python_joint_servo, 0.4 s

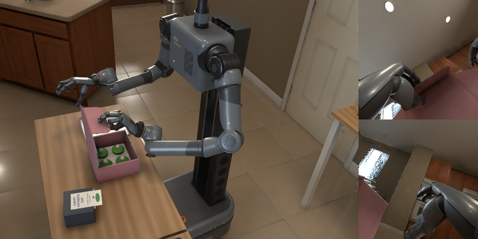R joints -9 20 -14 110 -33 -14 66, 599 -212 233, 75 25 -62, 66 -15 74, 88, tips 17 -6 123, 28 98 125, 6 99 124, -13 40 66. L joints 5 37 -45 98 -119 -50 145, 529 53 246, 95 -27 -15, -14 5 -99, 24, tips 17 -26 124, 25 -66 125, 6 -68 125, -13 -40 66. Torso joints 747. Base. Camera 849 1165 1129, -42 -68 -60, -87 49 5
right.servo_j([-0.152, 0.347, -0.252, 1.925, -0.573, -0.252, 1.144])
right.gripper.move(0.088)
right.move_thumb(0.017, -0.006, 0.123)
right.move_index(0.028, 0.098, 0.125)
right.move_middle(0.006, 0.099, 0.124)
right.move_ring(-0.013, 0.040, 0.066)
left.servo_j([0.092, 0.654, -0.782, 1.716, -2.068, -0.871, 2.525])
left.gripper.move(0.024)
left.move_thumb(0.017, -0.026, 0.124)
left.move_index(0.025, -0.066, 0.125)
left.move_middle(0.006, -0.068, 0.125)
left.move_ring(-0.013, -0.040, 0.066)
torso.move(0.747)
base.move(0.000, 0.000, 0.000)

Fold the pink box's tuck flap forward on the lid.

right.servo_j([-0.151, 0.349, -0.252, 1.927, -0.572, -0.254, 1.144])
right.move_ring(-0.013, 0.040, 0.067)
left.servo_j([0.091, 0.641, -0.761, 1.691, -2.043, -0.800, 2.520])
left.gripper.move(0.020)
left.move_index(0.025, -0.059, 0.123)
left.move_middle(0.006, -0.066, 0.124)
left.move_ring(-0.013, -0.040, 0.067)
